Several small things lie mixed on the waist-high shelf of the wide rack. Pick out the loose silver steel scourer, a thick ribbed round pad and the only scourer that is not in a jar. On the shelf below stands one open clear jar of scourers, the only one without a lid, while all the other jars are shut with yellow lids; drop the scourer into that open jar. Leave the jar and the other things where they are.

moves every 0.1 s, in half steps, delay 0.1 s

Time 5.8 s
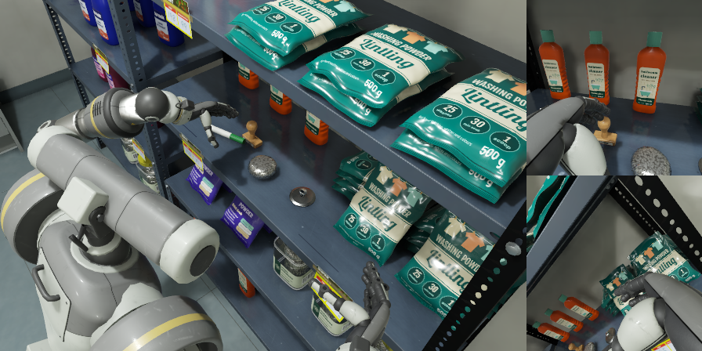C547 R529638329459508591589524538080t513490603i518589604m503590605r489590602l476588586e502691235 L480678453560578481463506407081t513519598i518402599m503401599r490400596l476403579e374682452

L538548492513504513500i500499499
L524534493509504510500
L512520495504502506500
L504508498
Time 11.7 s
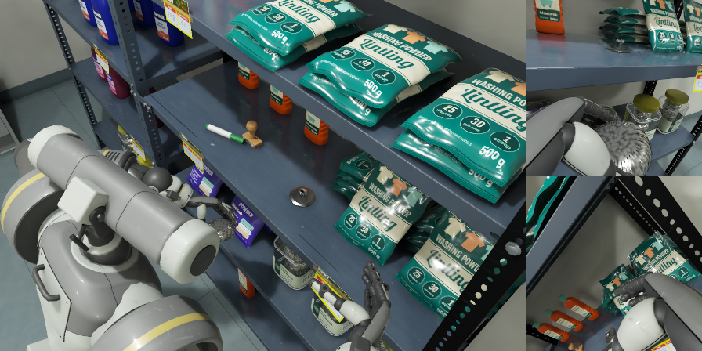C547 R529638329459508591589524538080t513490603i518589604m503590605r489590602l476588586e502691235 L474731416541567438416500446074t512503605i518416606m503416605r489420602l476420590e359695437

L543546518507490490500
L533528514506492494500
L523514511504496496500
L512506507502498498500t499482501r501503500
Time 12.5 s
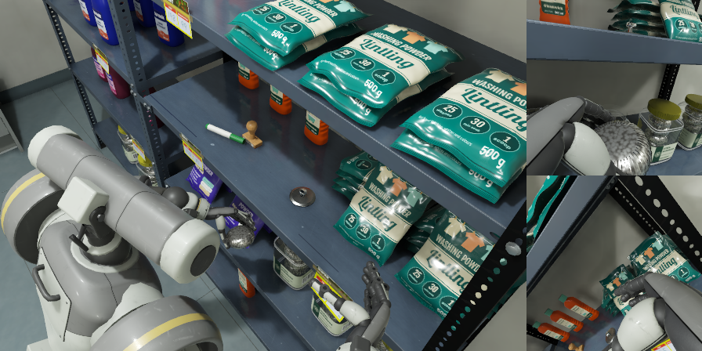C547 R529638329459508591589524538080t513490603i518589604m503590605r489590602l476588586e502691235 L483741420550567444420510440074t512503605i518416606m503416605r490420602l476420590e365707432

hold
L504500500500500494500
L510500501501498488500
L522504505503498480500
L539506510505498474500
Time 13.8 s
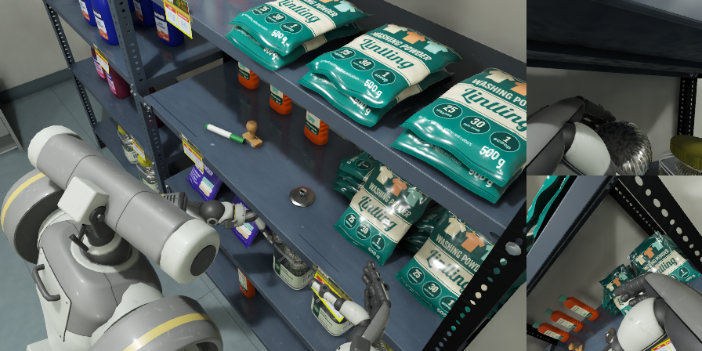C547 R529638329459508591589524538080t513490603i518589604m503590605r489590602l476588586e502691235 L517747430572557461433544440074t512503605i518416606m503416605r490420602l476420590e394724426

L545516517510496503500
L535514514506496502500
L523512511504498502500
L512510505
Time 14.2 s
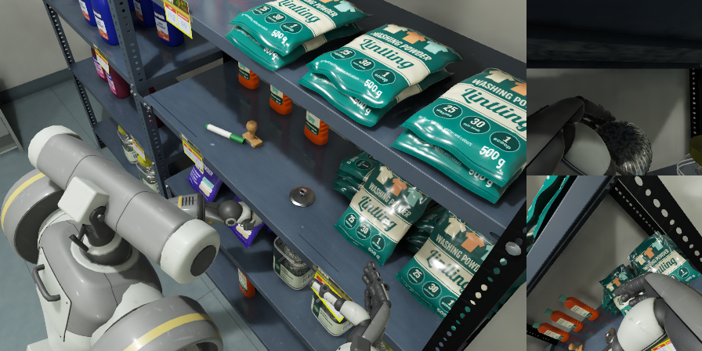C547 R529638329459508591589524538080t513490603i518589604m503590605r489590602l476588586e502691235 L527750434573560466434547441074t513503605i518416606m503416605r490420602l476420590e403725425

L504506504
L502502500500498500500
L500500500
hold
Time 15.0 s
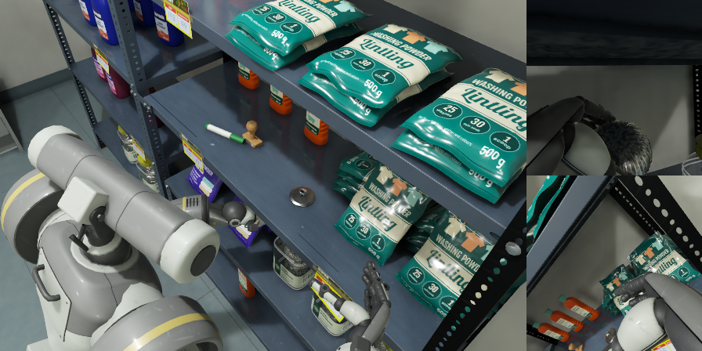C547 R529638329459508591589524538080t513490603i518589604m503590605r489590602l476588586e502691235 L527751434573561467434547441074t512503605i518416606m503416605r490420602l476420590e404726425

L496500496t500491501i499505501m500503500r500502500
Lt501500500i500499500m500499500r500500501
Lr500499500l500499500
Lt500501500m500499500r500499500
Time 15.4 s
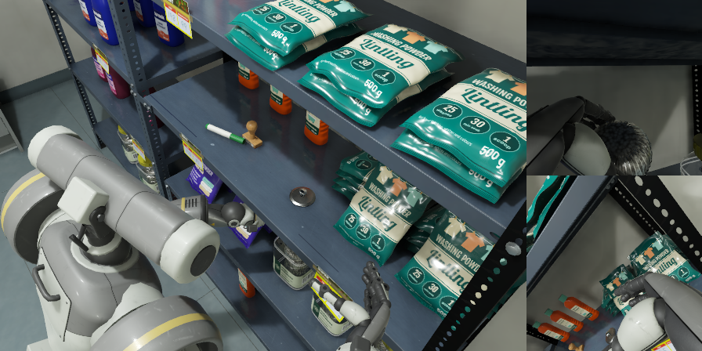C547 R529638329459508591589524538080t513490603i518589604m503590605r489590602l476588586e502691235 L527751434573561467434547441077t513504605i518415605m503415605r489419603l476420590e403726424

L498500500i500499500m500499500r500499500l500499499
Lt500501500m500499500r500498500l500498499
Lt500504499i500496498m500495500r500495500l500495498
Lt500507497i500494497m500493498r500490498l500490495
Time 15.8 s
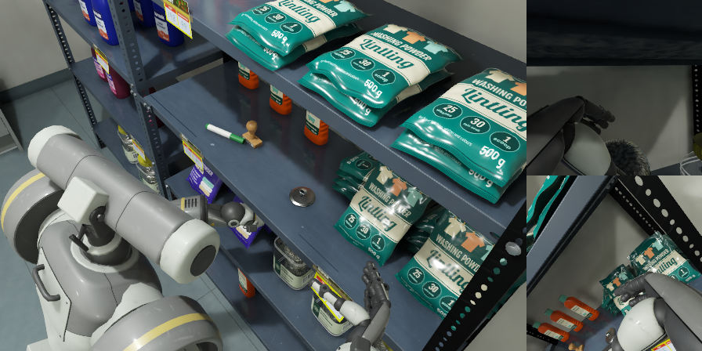C547 R529638329459508591589524538080t513490603i518589604m503590605r489590602l476588586e502691235 L527751434573561467434547441081t513506604i518413605m503413605r489416602l477419589e403726424

Li500495498r500491498l500493496
Lt500505498i500495498m500497499
Ll499497498
hold
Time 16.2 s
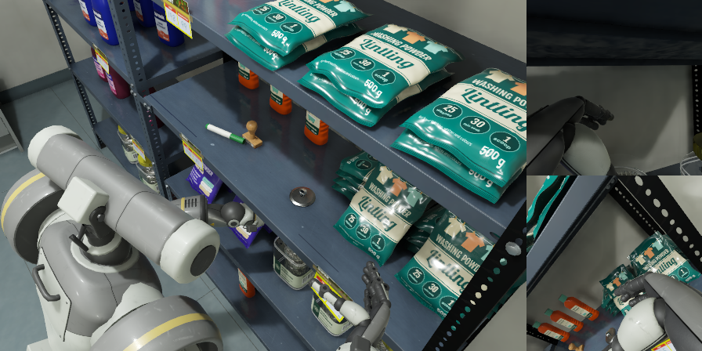C547 R529638329459508591589524538080t513490603i518589604m503590605r489590602l476588586e502691235 L527751434573561467434547441081t513513602i517411604m503407604r489407600l477412585e403726424

L496496496
L487488491l500499499
L471480478498502496500
L450476463496502494500
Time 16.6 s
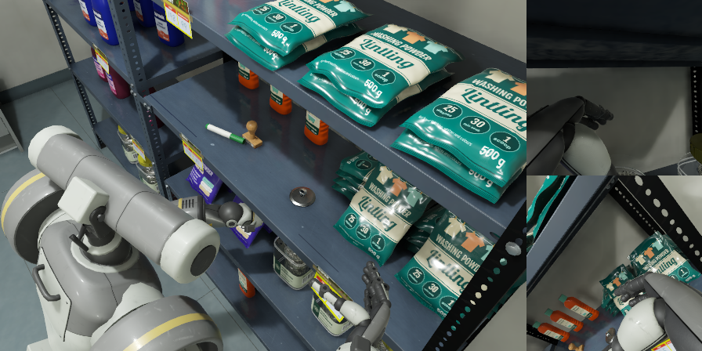C547 R529638329459508591589524538080t513490603i518589604m503590605r489590602l476588586e502691235 L523749431573560466434547441081t513513602i517410604m503407604r489407600l476410584e399727422

L433476452496502492500
L423478444496502492500
L421484442496502494500
L420490440496504496500
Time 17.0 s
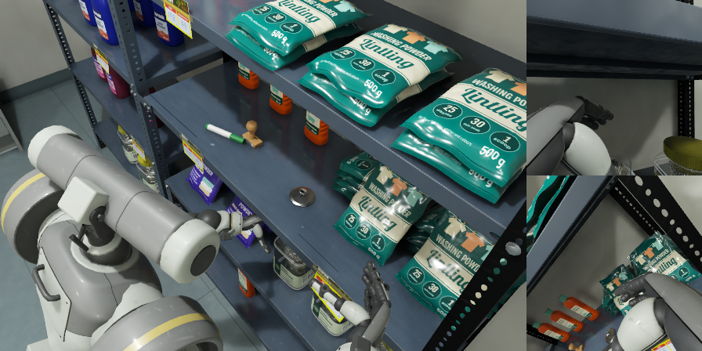C547 R529638329459508591589524538080t513490603i518589604m503590605r489590602l476588586e502691235 L507744420575555464436548440081t513513602i517410604m503407604r489407600l476410584e382729413

L427496446
L437500455500504500500
L454504467502504502500
L471506478502502504500
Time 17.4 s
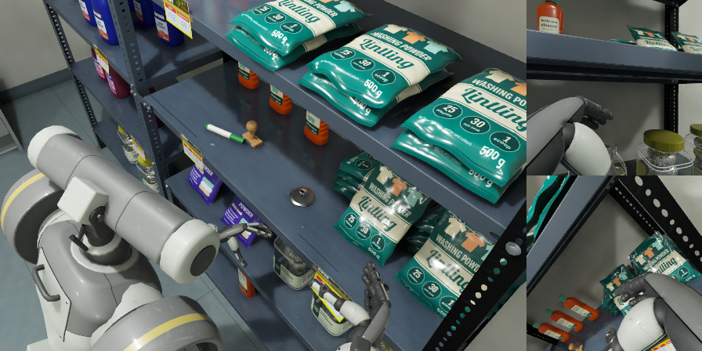C547 R529638329459508591589524538080t513490603i518589604m503590605r489590602l476588586e502691235 L493744409574555462434548442081t513513602i517410604m503407604r489407600l476410584e368726407

L483504487i500498499
hold
hold
hold
hold
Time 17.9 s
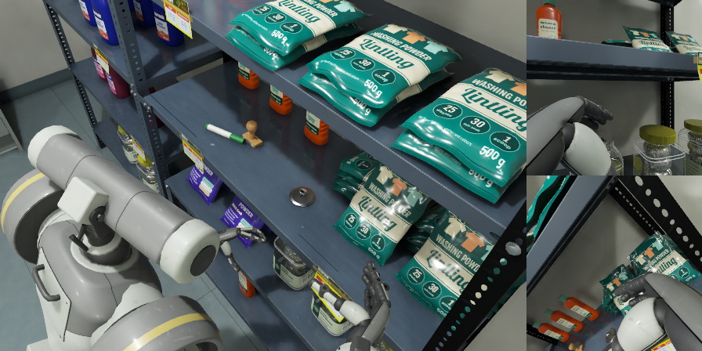C547 R529638329459508591589524538080t513490603i518589604m503590605r489590602l476588586e502691235 L491744408574556462434548442081t513513602i517411604m503407604r489407600l476410584e366726405

L513502511
L530504526502498502500
L548506541502498504500
L563506552502496504500
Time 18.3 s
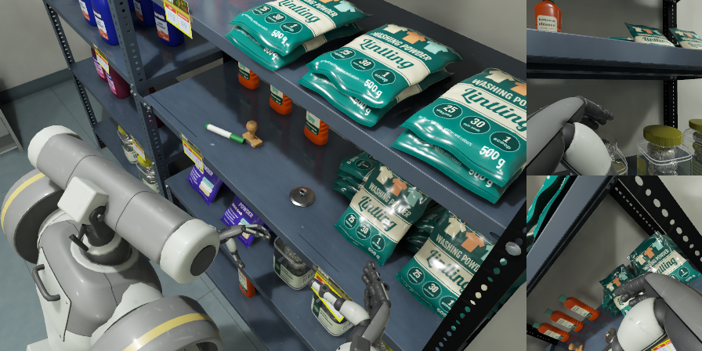C547 R529638329459508591589524538080t513490603i518589604m503590605r489590602l476588586e502691235 L497745413573557463434547442081t513513602i517411604m503407604r489407600l476410584e372727409

L572508560504496504500
L574510562504496504500
L574510560
L569512554502498502500
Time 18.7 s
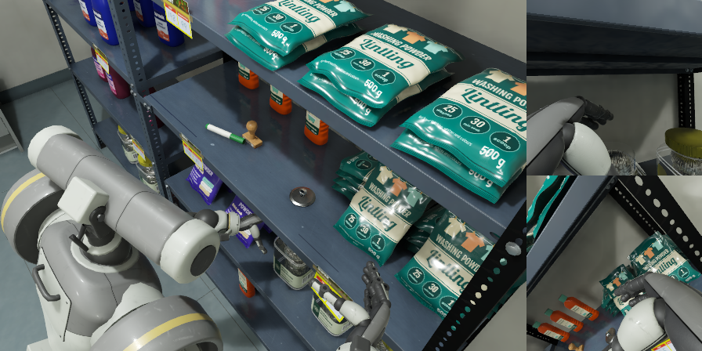C547 R529638329459508591589524538080t513490603i518589604m503590605r489590602l476588586e502691235 L513747427573560466434547442081t513513602i517410604m503407604r489407600l476410584e389728418

L563514550502498502500
L557516543
L548514537
L540512532
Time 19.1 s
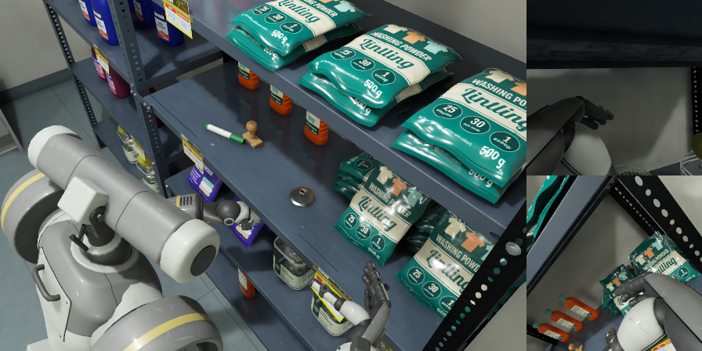C547 R529638329459508591589524538080t513490603i518589604m503590605r489590602l476588586e502691235 L526751436572561467434547442081t513513602i517410604m503407604r489407600l476410584e403724427

L532508526
L525506521
L517504515
L511502509
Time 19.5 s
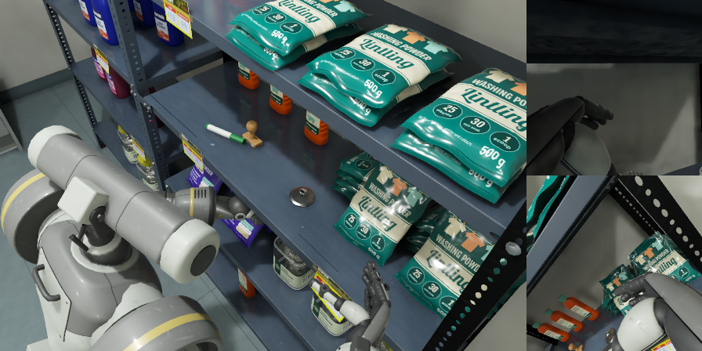C547 R529638329459508591589524538080t513490603i518589604m503590605r489590602l476588586e502691235 L532752441572561467434547442081t513513602i517410604m503407604r489407600l476410584e410720432

hold
hold
L500500500
hold
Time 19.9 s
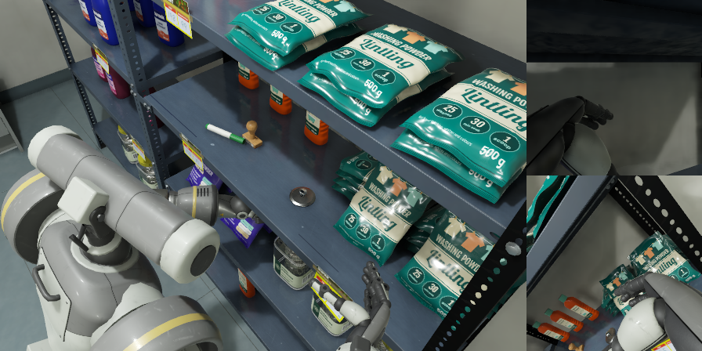C547 R529638329459508591589524538080t513490603i518589604m503590605r489590602l476588586e502691235 L533752442572561467434547441081t513513602i517409604m503407604r489407600l476410584e410719432

L500500498
L492494492
L479488483
L462484470
L445482457
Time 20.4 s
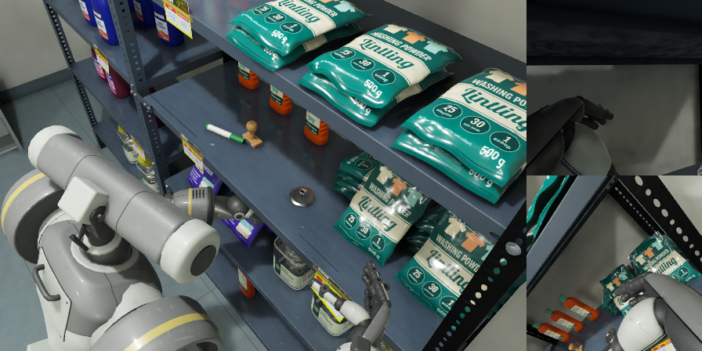C547 R529638329459508591589524538080t513490603i518589604m503590605r489590602l476588586e502691235 L528750438572561467434547441081t513513602i517409604m503407604r489407600l476410584e405723428

L433480448498500498500
L426482440
L422486438498502498500
L424488438498504496500
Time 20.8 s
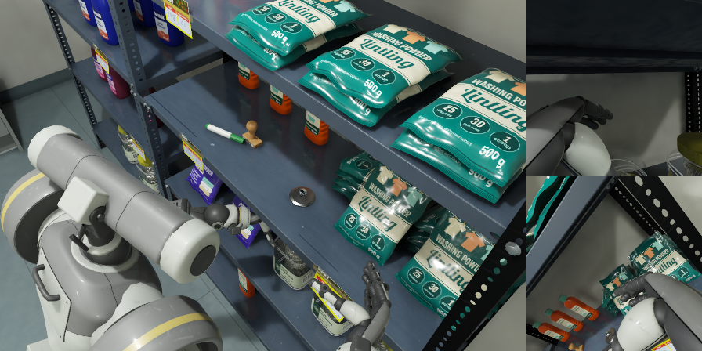C547 R529638329459507591589524538080t513490603i518589604m503590605r489590602l476588586e502691235 L512746425573560466434547441081t513513602i517409604m503407604r489407600l476410584e387729417

L426492438498504496500
L428494440496504496500
L439496449
L452498459498502498500
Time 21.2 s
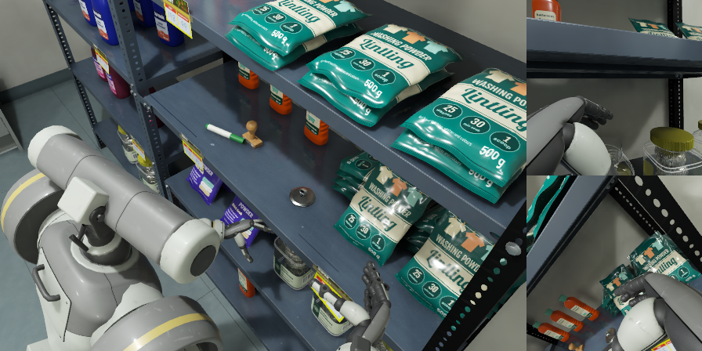C547 R529638329459508591589524538080t513490603i518589604m503590605r489590602l476588586e502691235 L496744413573557464434547442081t513513602i517409604m503407604r489407600l476410584e371728408

L466500470498502498500
L479500483498502498500
L491500490
L498500496
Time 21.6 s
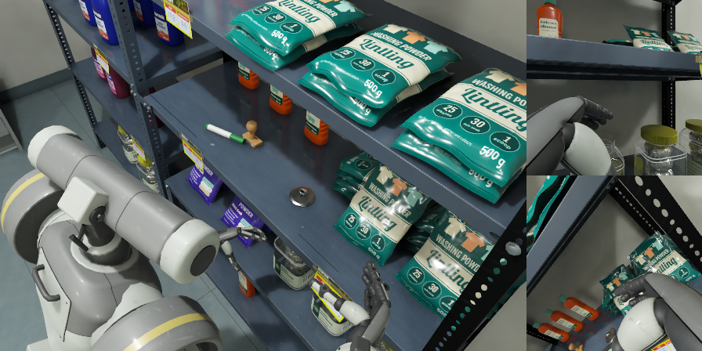C547 R529638329459508591589524538080t513490603i518589604m503590605r489590602l476588586e502691235 L491744408574556462434548442081t513513602i517409604m503407604r489407600l476410584e366726405

hold
hold
hold
hold
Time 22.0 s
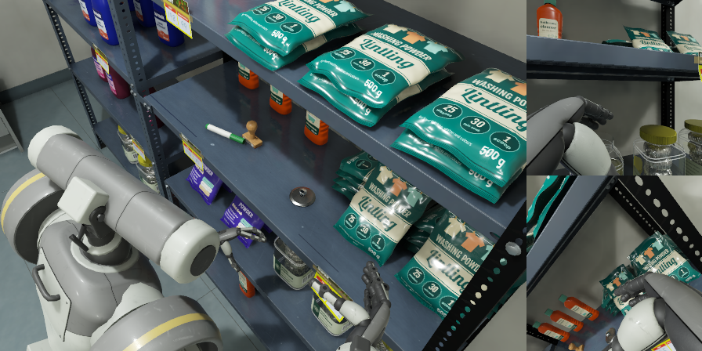C547 R529638329459508591589524538080t513490603i518589604m503590605r489590602l476588586e502691235 L491744408574556462434548442081t513513602i517409604m503407604r489407600l476410584e366726405

hold
hold
hold
hold
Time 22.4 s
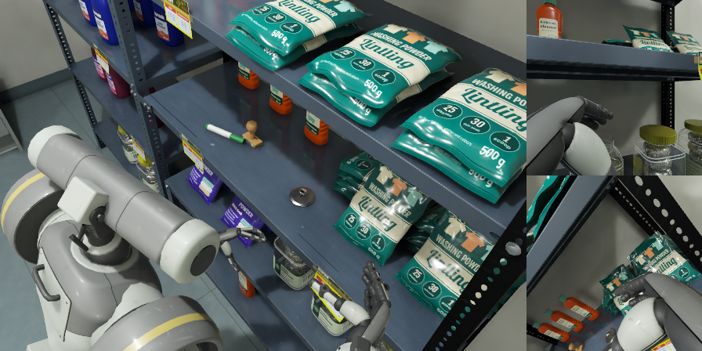C547 R529638329459508591589524538080t513490603i518589604m503590605r489590602l476588586e502691235 L491744408574556462434547442081t513513602i517409604m503407604r489407600l476410584e366726405

done
